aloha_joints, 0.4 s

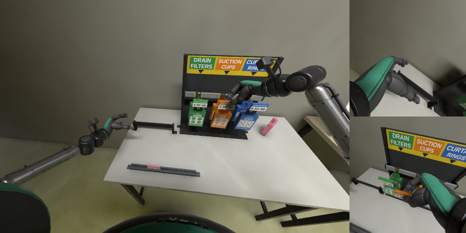R joints 32 47 -17 116 60 -76 46, 498 -176 363, 3 49 -87, 100 -1 2, 4, tips 14 37 125, 24 56 126, 6 56 126, -10 43 56, -22 42 51. L joints -7 65 -21 104 138 12 -1, 509 309 188, 60 -71 -38, -76 -65 1, 96, tips 15 12 123, 24 -105 125, 6 -107 125, -10 -40 66, -21 -39 59. Torso joints 409. Base. Head 6 43. Camera 86 8 653, 72 7 -69, 10 -100 0
[-0.130, 1.126, -0.375, 1.813, 2.404, 0.208, -0.016, 1.00, 0.015, 0.012, 0.123, 0.024, -0.105, 0.125, 0.006, -0.107, 0.125, -0.010, -0.040, 0.066, -0.021, -0.039, 0.059, 0.566, 0.819, -0.291, 2.022, 1.042, -1.331, 0.806, 0.04, 0.014, 0.037, 0.125, 0.024, 0.056, 0.126, 0.006, 0.056, 0.126, -0.010, 0.043, 0.056, -0.022, 0.042, 0.051, 0.409, 0.000, 0.000, 0.000, 0.099, 0.751]

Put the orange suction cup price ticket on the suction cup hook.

[-0.133, 1.126, -0.372, 1.814, 2.402, 0.208, -0.015, 1.00, 0.015, 0.012, 0.123, 0.024, -0.105, 0.125, 0.006, -0.107, 0.125, -0.010, -0.040, 0.066, -0.021, -0.039, 0.059, 0.699, 0.788, -0.305, 1.828, 1.095, -1.352, 0.683, 0.00, 0.016, 0.053, 0.119, 0.022, 0.047, 0.123, 0.006, 0.049, 0.122, -0.010, 0.042, 0.056, -0.021, 0.041, 0.051, 0.409, 0.000, 0.000, 0.000, 0.099, 0.750]
